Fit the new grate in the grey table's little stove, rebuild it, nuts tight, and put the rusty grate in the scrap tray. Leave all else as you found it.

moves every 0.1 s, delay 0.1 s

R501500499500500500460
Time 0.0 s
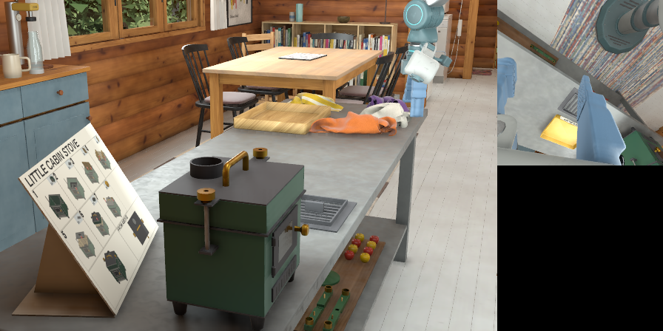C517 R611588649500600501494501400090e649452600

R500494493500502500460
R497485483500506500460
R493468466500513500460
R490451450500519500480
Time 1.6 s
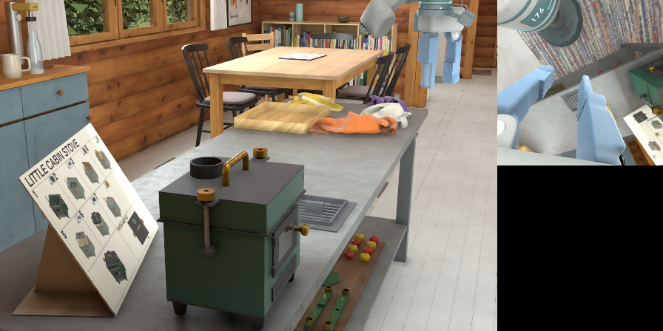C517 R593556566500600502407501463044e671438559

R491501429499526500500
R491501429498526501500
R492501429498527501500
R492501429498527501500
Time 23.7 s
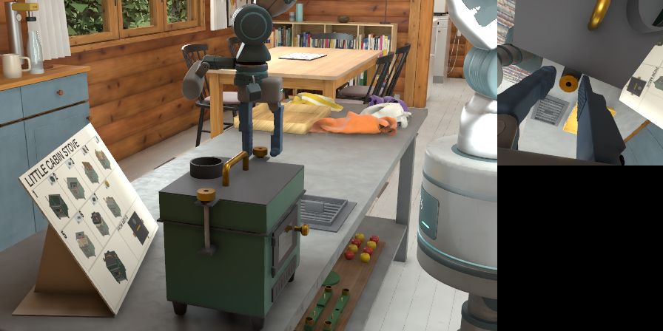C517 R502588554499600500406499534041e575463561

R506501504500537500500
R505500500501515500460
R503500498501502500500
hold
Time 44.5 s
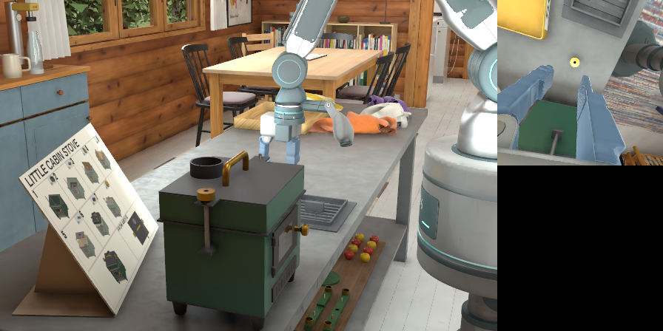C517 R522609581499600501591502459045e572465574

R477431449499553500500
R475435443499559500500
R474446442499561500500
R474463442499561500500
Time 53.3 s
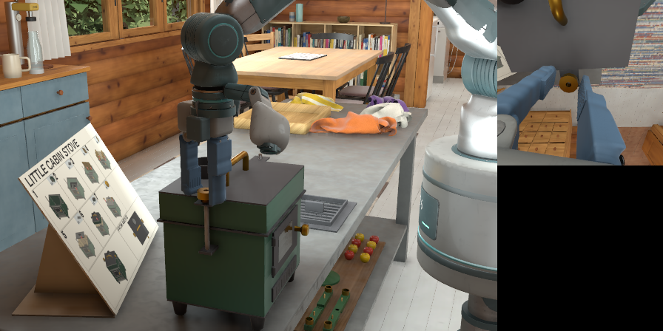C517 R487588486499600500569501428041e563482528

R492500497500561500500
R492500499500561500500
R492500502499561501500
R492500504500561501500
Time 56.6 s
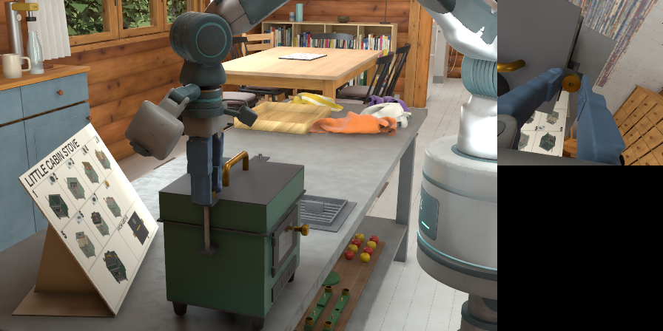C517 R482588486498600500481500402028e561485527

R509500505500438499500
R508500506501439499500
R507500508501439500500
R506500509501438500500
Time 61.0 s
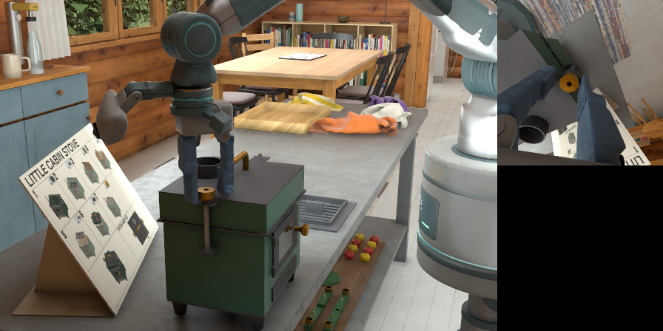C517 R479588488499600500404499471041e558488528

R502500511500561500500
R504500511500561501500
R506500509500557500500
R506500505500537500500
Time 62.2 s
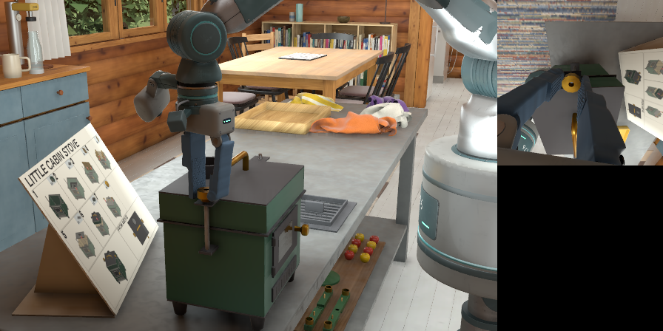C517 R480588491499600501417499555029e560485530

R501500493499438500500
R503500494499438500500
R504500494499438500500
R506500495499438500500
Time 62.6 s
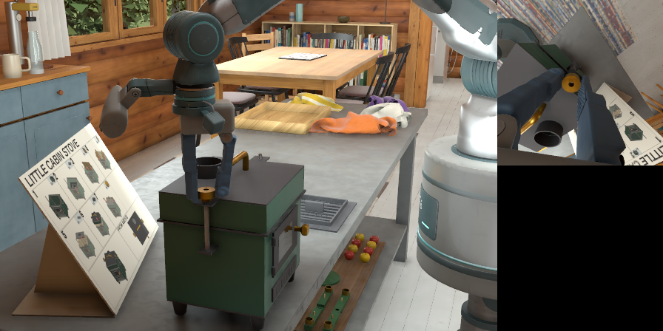C517 R480588488499600501404499472029e559486529

R507500496499438499500
R508500497500437499500
R509500499500438499500
R510500500500438499500
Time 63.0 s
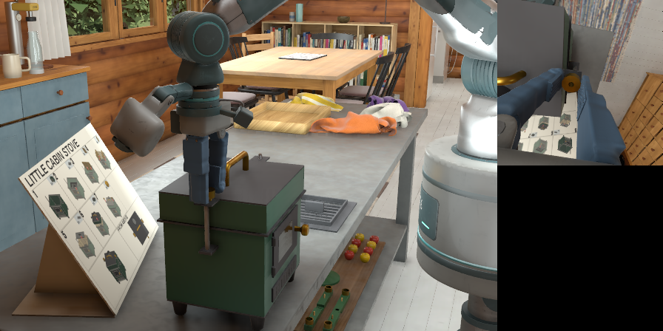C517 R482588486499600500460500408029e560486528

R510500502500438499500
R510500504500438499500
R509500506500438499500
R508500507501438500500
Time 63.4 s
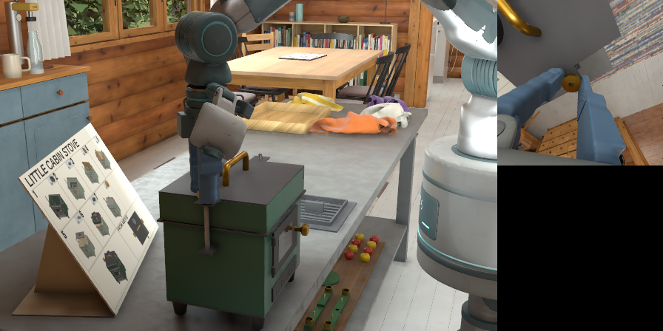C517 R485587486499600500545500410029e562484528

R507500508501438500500
R505500509501438500500
R504500510501438500500
R502500510501439500500
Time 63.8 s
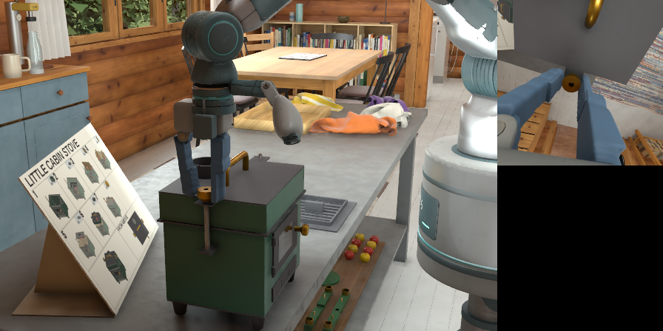C517 R487587488499600499597501477029e563481529

R500500510501439500500
R498500509501438501500
R497500508501438501500
R495500507501438501500
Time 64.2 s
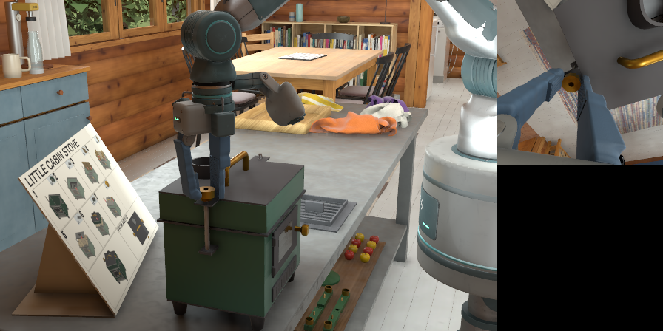C517 R486587491500600499580501560029e563481531

R495500506501442501500
R497500504501462502500
hold
R501500501500498501500
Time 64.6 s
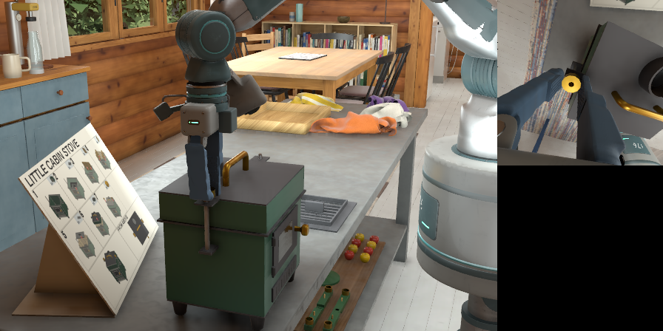C517 R484587493499600500527500596029e562482531

hold
hold
hold
R501500501500500500514
R501500501500500500512
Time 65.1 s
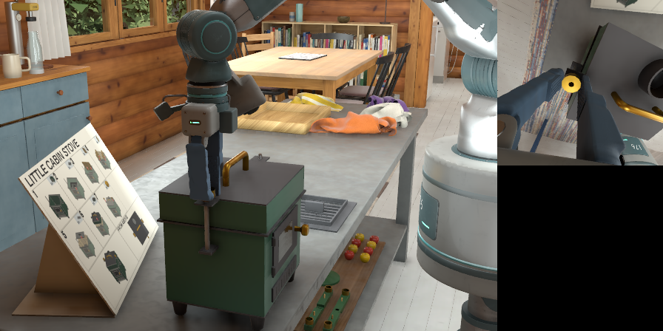C517 R484587493499600500527500596029e562482531

hold
hold
R502500502499502500500
R503500504499506500500
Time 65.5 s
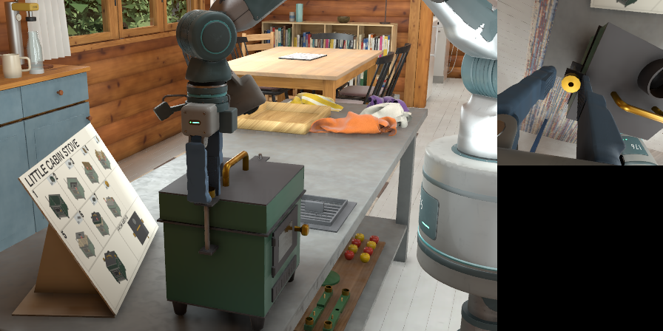C517 R484587493499600500527500596041e562482531

R505500504500520500500
R507500501500540500500
R509500496500555500500
R509500494500560500500
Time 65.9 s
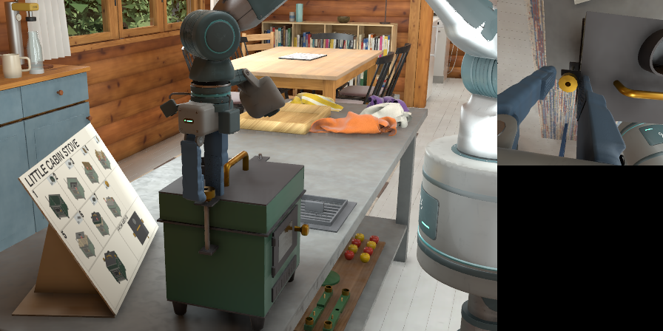C517 R486587493499600500561501579041e563480531

R507500492500561500500
R504500492500562500500
R502501492499562500500
R500501492499561500500
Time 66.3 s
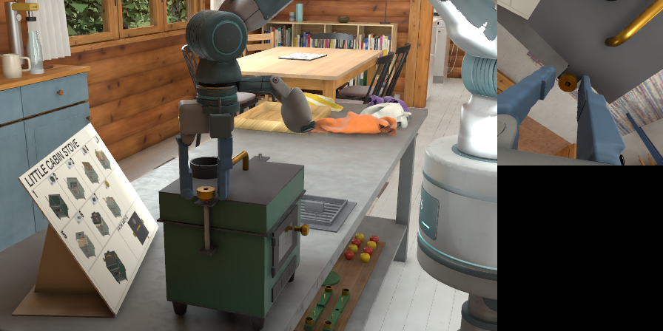C517 R488587490499600501600501505041e564480530

R498500492499561500500
R496500492500561500500
R495500493500561500500
R493501495499561500500
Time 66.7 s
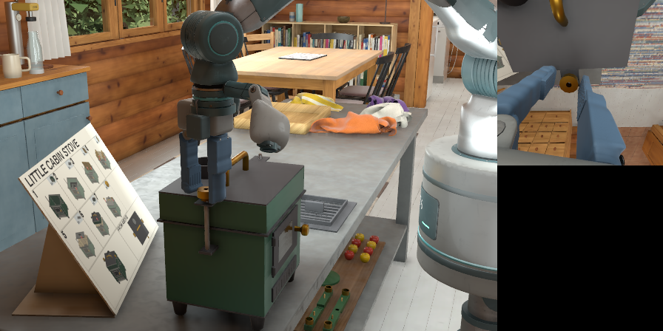C517 R487587486499600501569501428041e563482528

R492500497499561500500
R491500500499561500500
R492500501500561501500
R492500503500561501500
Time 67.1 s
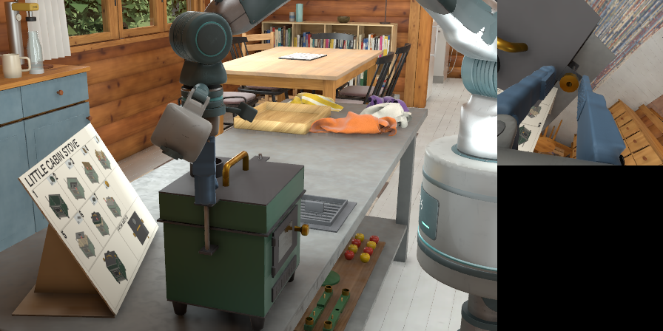C517 R483587485500600500491500400041e560486527

R493500505500561501500
R493500507500561500500
R495500509500561500500
R496500510500561501500
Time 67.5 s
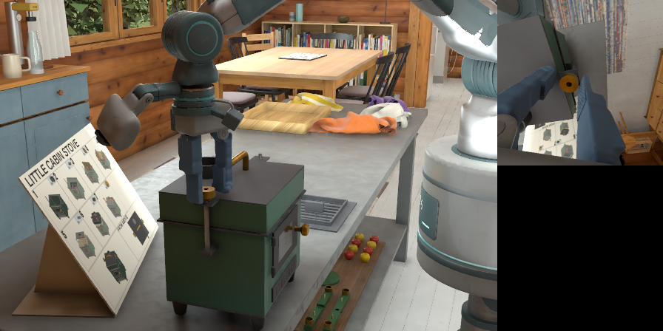C517 R480587487500600500418500442041e559487528

R499500511500561501500
R501500511500561500500
R503500510500561500500
R505500510501561500500
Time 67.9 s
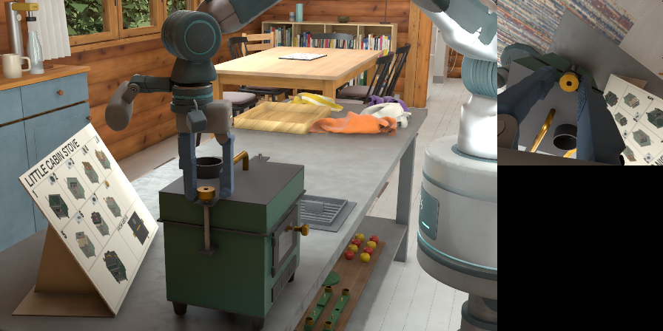C517 R479587491499600499403500524041e558486530

R506500507501549500500
R506500502500526500500
R504500499500507500460
hold
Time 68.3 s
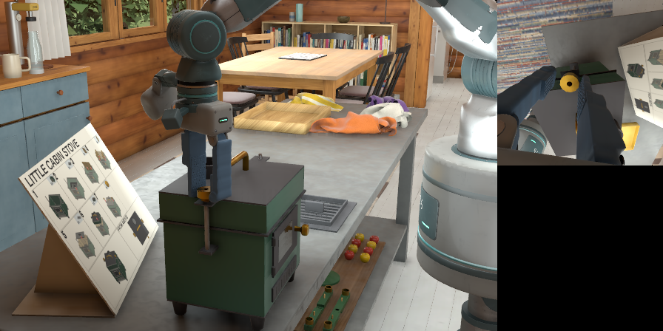C517 R480587492499600499430500572041e560484531

R502501501
hold
hold
hold
R500500500500487500500
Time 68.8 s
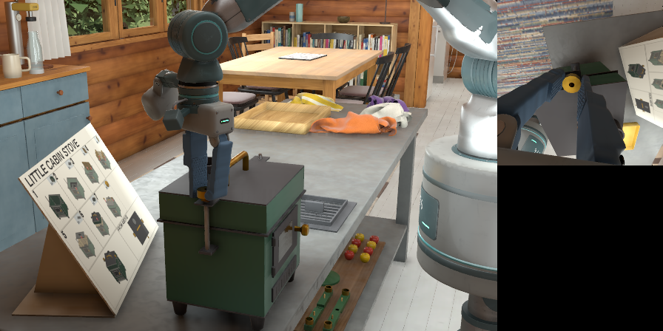C517 R481587492499600500430499571027e560484530

R499500498500464500500
R499500496500445500500
R499500495500438500500
R501500494500437500500
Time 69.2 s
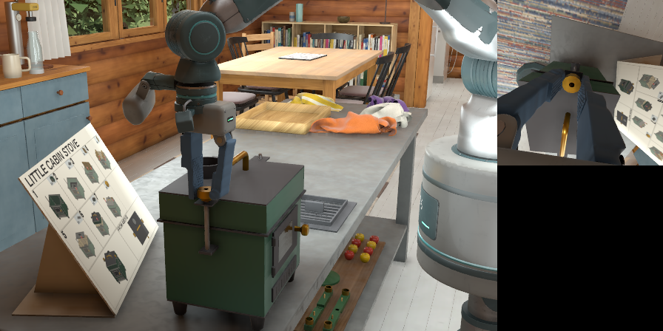C517 R480587490499600500407499537027e559485530

R503500494500437500500
R504500495499438500500
R506500495499438500500
R507500496500438500500
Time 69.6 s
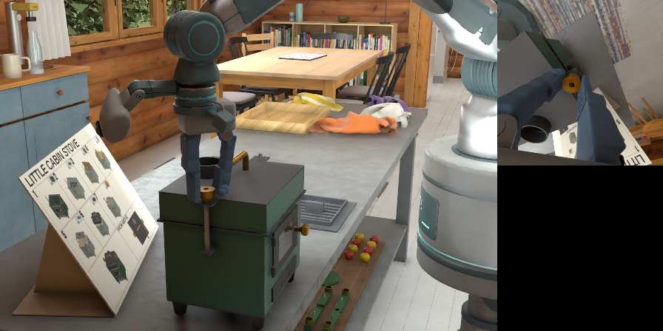C517 R480587488499600500412499452027e559486528

R508500498500437500500
R509500499500437500500
R509500501500438500500
R509500502500438500500
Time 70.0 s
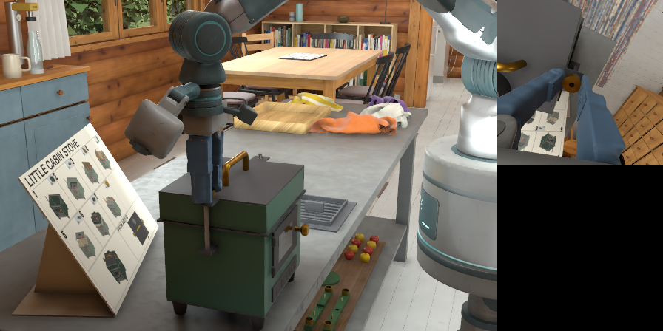C517 R483587486499600500481500402027e561485528

R509500504500438500500
R508500506500438500500
R507500507501439500500
R506500508501439500500
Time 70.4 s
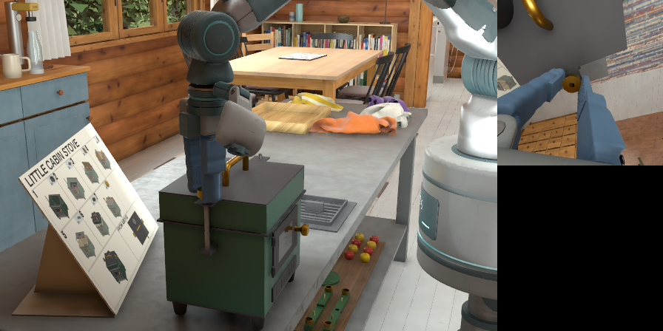C517 R485587486499600499563500422027e562483528

R505500509501438500500
R503500509501438500500
R502500509501438500500
R500500509501438500500
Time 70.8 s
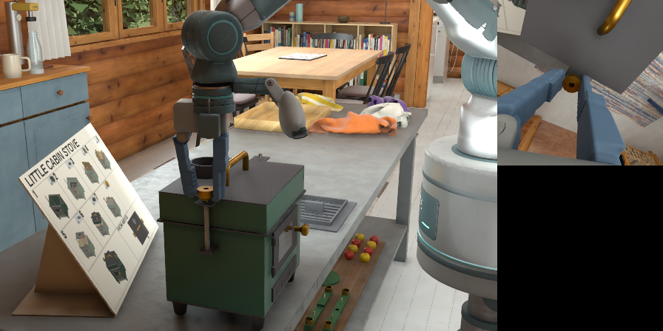C517 R487587489499600499600501498027e563481530

R498500509501438501500
R497500508501438501500
R496500506501438501500
R497500505501451501500
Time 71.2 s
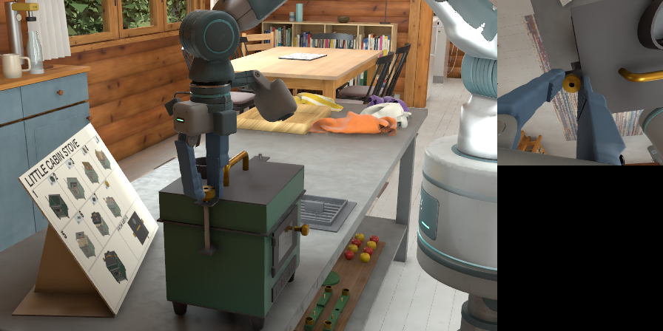C517 R485587492500600499566501575027e563481531

R499500503500474501500
hold
hold
hold
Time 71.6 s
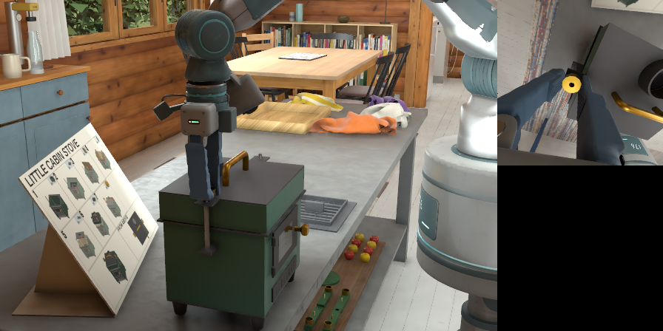C517 R484587492500600500526500596027e562482531

R502500502500500501514
hold
hold
hold
R500501501500501500500
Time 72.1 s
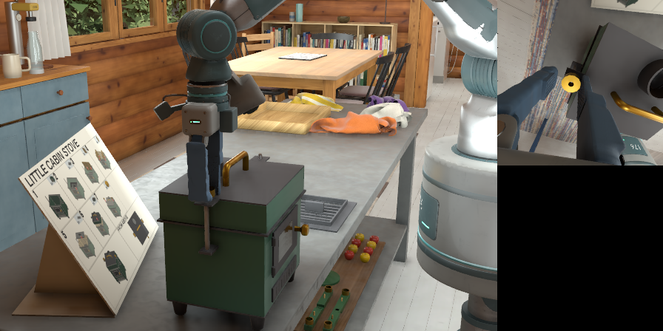C517 R484587493499600500526500597041e562481531

hold
R502500502500502500500
R504500504500506500500
R506500504500520500500
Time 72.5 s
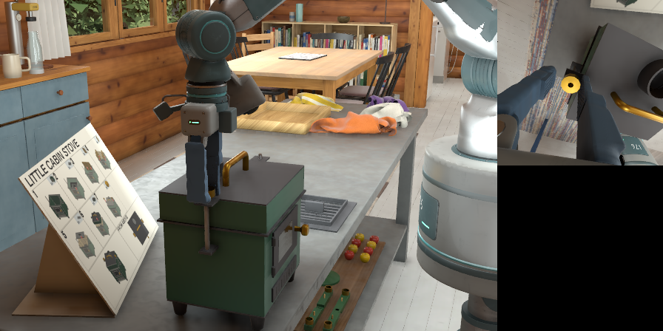C517 R484587493499600500527500596041e562482531

R507500500500540500500
R508500496500555500500
R508500493500560500500
R506500493500561500500
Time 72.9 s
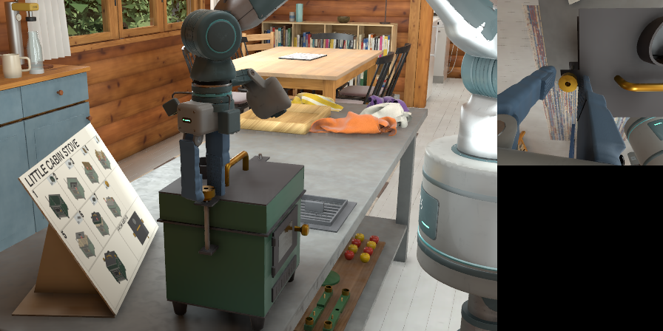C517 R487587493499600500569500572041e563480531

R504500492500562500500
R502500492499562500500
R501500491499561500500
R499500492499561500500
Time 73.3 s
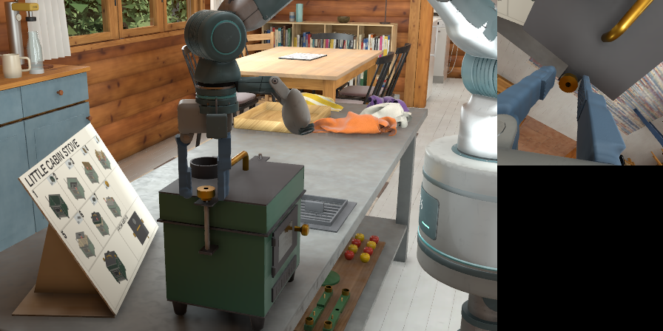C517 R488587489499600501600501495041e564481529

R497500492500561500500
R494501493500561500500
R493500495500561500500
R492500497499561501500
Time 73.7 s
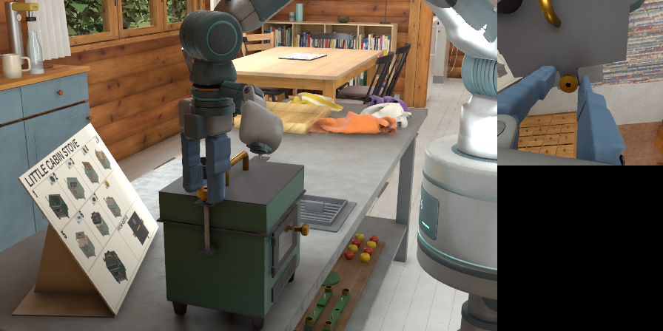C517 R486587486500600501561501421041e562483527

R491500499499561501500
R491500501499561501500
R492500504500561500500
R493500506500561500500
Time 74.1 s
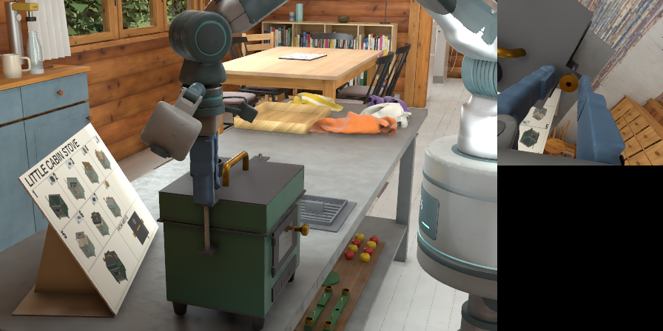C517 R482587485500600500480500402041e560486527

R494501507500561500500
R495500508500561501500
R496500510500561501500
R498499511500561501500
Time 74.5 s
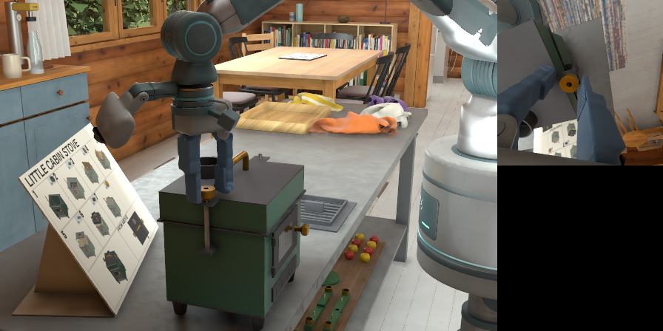C517 R479587487500600500413500451041e558487528

R501500511500561500500
R504500510500561500500
R505501510501562500500
R506500507501549500500
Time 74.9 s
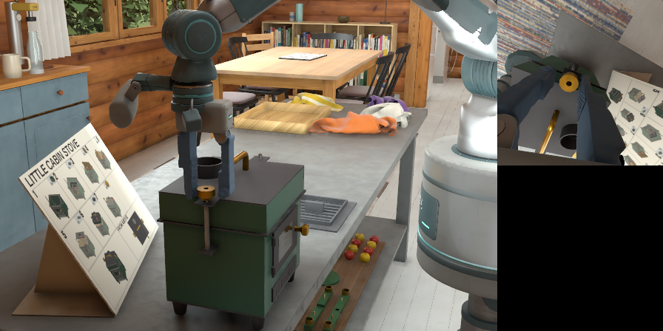C517 R479587491499600499406499534041e559486530

R506500502500525500500
R505500499500507500460
hold
hold
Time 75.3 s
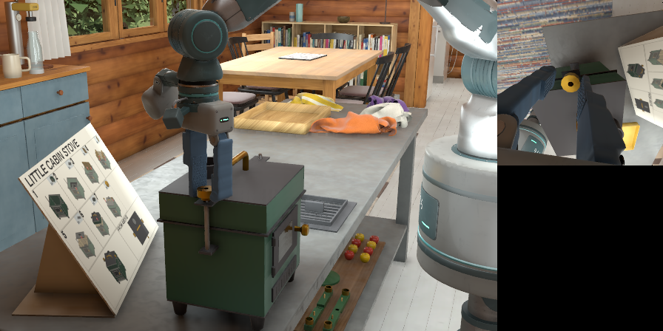C517 R481587492499600500430499572039e560484531

hold
R500500500500486499500
R499500497500463499500
R499500495500445500500
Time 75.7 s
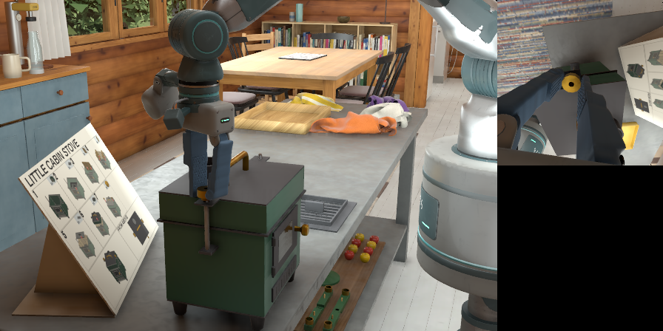C517 R481587492499600500426499568028e560484530

R500500494499439500500
R502500493499439500500
R503500493499439500500
R505500494499438499500
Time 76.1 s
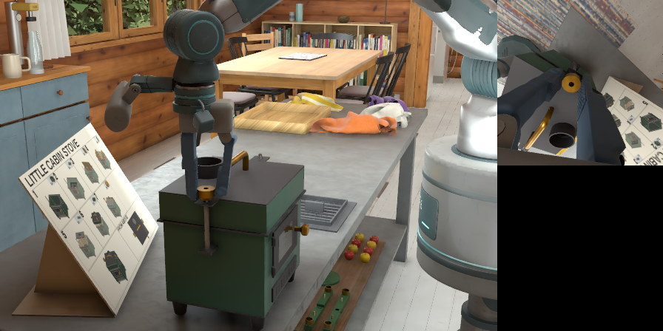C517 R480587489499600501400499494028e559486529

R506500495499438499500
R508500496499438499500
R509500498500438499500
R510500499500438499500
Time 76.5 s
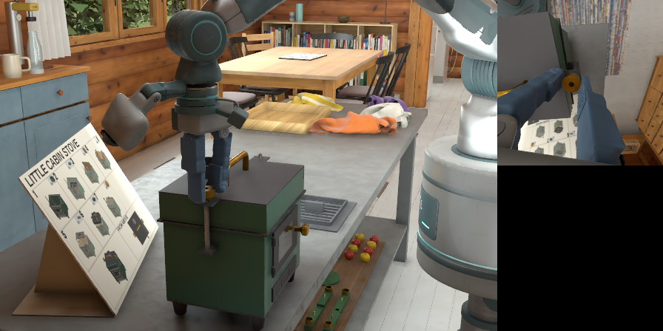C517 R481587486499600500441499420028e560486528

R510500501500439499500
R510500503500439499500
R509500505500439499500
R509500506501438500500
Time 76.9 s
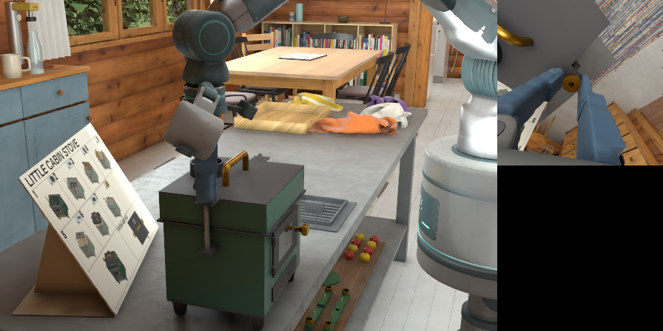C517 R484587486499600500523500403028e562484528

R508500508501438500500
R506500509501439500500
R505500509501439500500
R503500510501438500500
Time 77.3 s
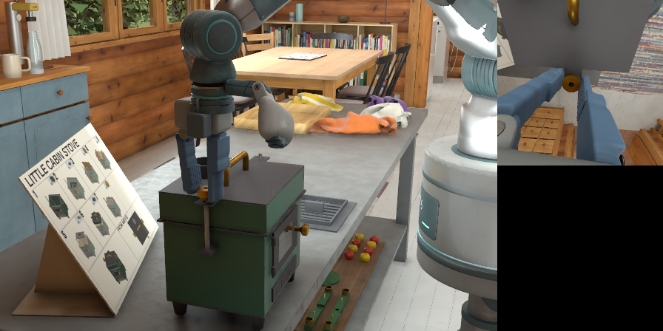C517 R486587487499600499589501455028e563482529

R501499510501438500500
R499498510501438501500
R497498509501438501500
R496497508501437501500
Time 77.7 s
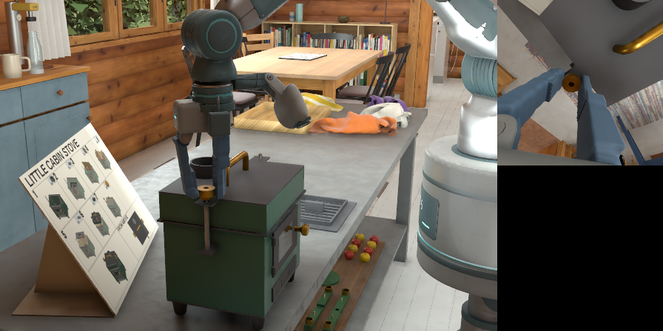C517 R487587490499600499592501540028e563481530

R495498506501437501500
R496498504500451501500
R498499502500475501500
hold
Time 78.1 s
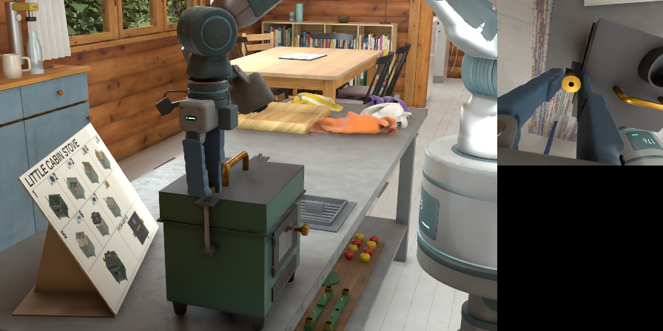C517 R484586493499600500533501594028e562481531

hold
R502500501500500500500
R502498502
R501490503
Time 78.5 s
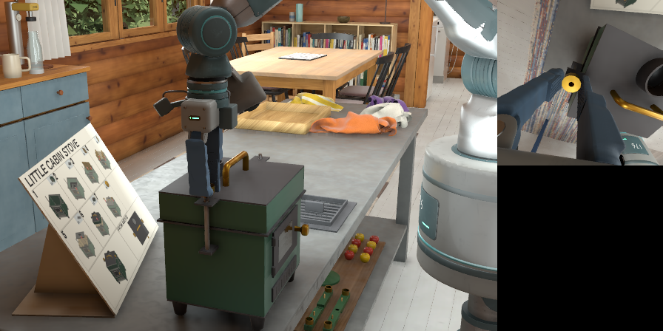C517 R484586493499600500527500596028e562481531

R500479507500501500500
R498467521500505500500
R497463538500510500500
R495472556500515500500
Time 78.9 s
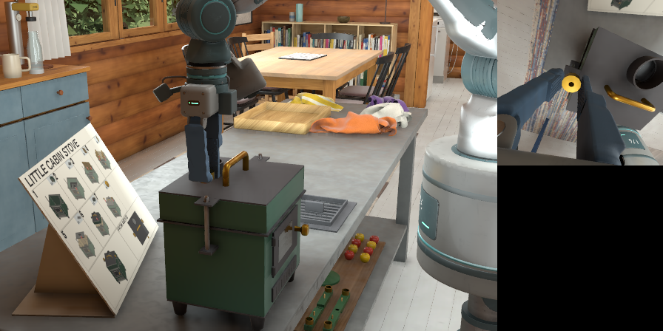C517 R484578496499600500529500596028e564478534

R494486567500517500500
R492497571500518499500
R492500571500519499500
R493502571501519500500
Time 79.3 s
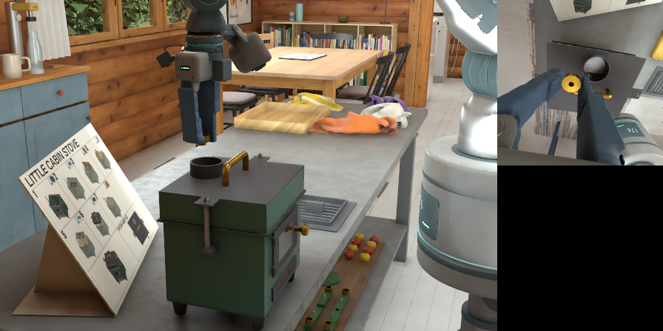C517 R481571521499600499550501587028e567471546

R493506572501519500500
R493521572501518500500
R492539572501518500500
R492557572501518500500
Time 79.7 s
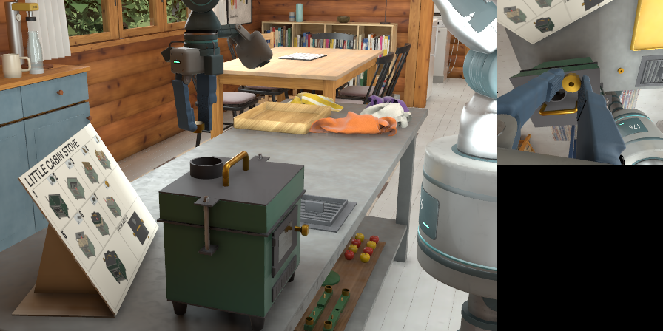C517 R478574549499600499571501570028e565471559

R492566570501519500500
R494572565501517501500
R495573555501515501500
R497573537501510501500
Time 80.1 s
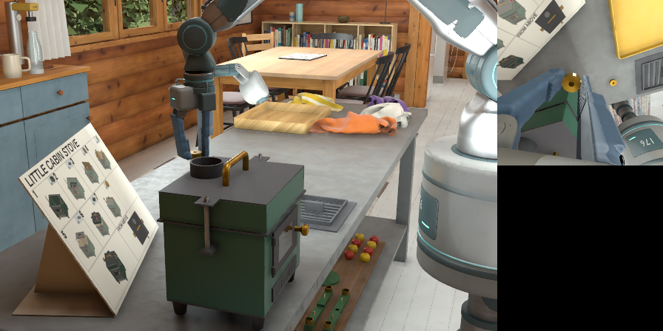C517 R475599577500600499586500550028e554481572

R498572519501505501500
R500572505
R501570500
R501561499
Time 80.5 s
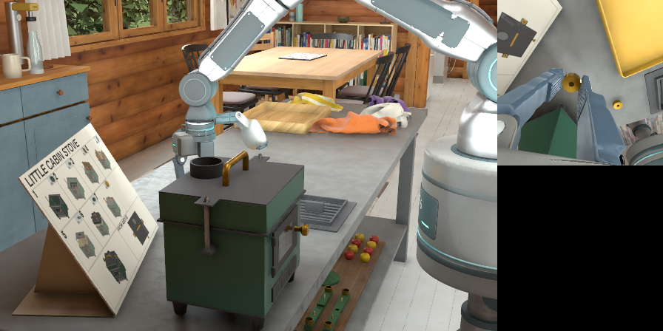C517 R474627588500600500591500542028e543498578

R501547499
R501530498
R501518498
hold
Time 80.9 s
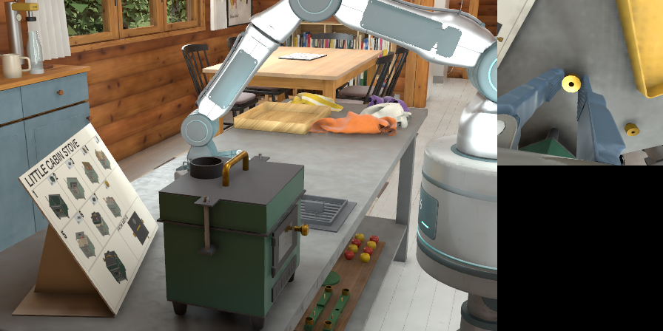C517 R474647588500600500591500542028e537511579

R501503499
hold
hold
R501502499500500500516
hold
